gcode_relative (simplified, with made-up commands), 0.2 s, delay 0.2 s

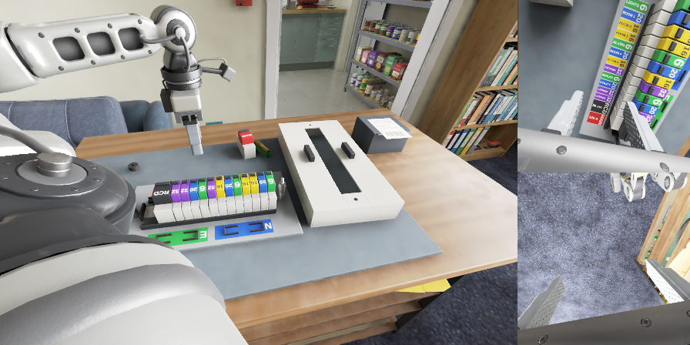R 298 -358 300, 0 0 -100, 0 100 0, 110. L 276 474 143, 0 -1 -100, -46 -89 0, 55. Base. Head 49 40. Camera 96 64 411, 51 58 -64, 75 -66 0

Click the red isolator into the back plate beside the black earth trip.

T2 G91 G1 X42.0 Y11.3 Z-10.9 A0.1 B-0.1 C1.8 S55.2
